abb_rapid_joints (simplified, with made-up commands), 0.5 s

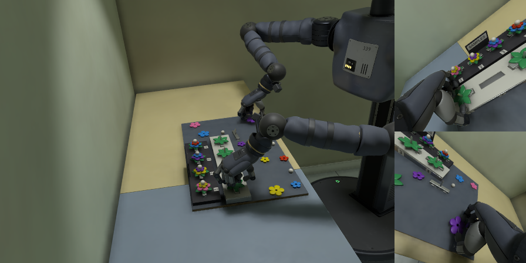R joints 87 60 -114 138 -147 86 -69, 414 -238 16, 0 0 -100, 92 -39 0, 18, tips 17 23 107, 17 68 108, 6 44 70, -10 40 62, -21 39 56. L joints 64 25 -60 72 52 -63 22, 693 119 41, -2 -6 -100, -95 32 0, 29, tips 16 -16 107, 16 -78 107, 6 -43 74, -10 -40 66, -22 -39 59. Torso joints 562. Camera 1059 810 667, -31 -82 -49, -91 40 -9
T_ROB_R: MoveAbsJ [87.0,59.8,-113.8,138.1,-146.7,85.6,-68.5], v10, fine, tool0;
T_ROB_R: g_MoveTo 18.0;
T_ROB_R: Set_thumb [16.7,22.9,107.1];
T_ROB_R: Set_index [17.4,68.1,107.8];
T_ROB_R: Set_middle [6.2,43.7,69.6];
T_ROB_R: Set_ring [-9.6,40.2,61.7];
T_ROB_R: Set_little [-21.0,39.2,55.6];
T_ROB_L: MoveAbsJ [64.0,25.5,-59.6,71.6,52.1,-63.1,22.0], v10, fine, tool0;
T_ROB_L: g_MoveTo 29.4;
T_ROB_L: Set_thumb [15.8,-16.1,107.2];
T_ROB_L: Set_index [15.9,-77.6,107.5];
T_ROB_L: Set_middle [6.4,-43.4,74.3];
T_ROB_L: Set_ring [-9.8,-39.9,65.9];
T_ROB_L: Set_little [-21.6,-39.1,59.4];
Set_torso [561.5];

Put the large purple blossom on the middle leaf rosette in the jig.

T_ROB_R: MoveAbsJ [89.6,44.0,-106.4,123.7,-135.2,88.3,-69.4], v300, fine, tool0;
T_ROB_R: g_MoveTo 14.6;
T_ROB_R: Set_thumb [16.5,24.6,106.1];
T_ROB_R: Set_index [17.5,64.6,106.5];
T_ROB_R: Set_middle [6.2,43.7,67.2];
T_ROB_R: Set_ring [-9.6,41.2,60.3];
T_ROB_R: Set_little [-20.9,40.1,54.3];
T_ROB_L: MoveAbsJ [62.3,35.2,-58.7,84.8,62.2,-64.4,10.4], v150, fine, tool0;
T_ROB_L: g_MoveTo 29.5;
T_ROB_L: Set_thumb [15.8,-16.4,107.2];
T_ROB_L: Set_index [15.7,-77.2,107.5];
T_ROB_L: Set_middle [6.4,-43.5,74.2];
T_ROB_L: Set_ring [-9.8,-39.8,65.9];
T_ROB_L: Set_little [-21.0,-39.2,58.7];
